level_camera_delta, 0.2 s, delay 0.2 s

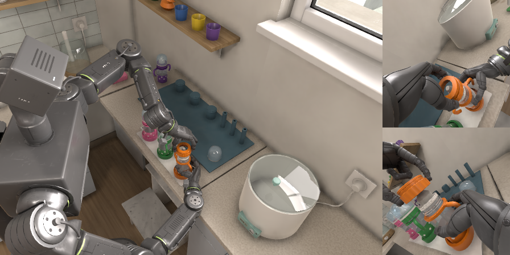R 17 956 721, -64 14 76, 77 0 64, 51, tips 12 8 104, 18 72 105, 4 72 105, -10 72 102, -23 69 92. L 15 868 724, 0 100 0, -98 0 -22, 53, tips 13 -6 105, 21 -71 105, 6 -71 105, -8 -35 48, -18 -34 44. Base. Camera 1028, 4 72 69, 100 -5 0

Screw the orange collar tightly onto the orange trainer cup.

R500500500500500500486t500526495i499486499m500491499r500497500l500500500 L501509501500500500485t502474496i499513499m500511498r500500500l500500500 B500500500
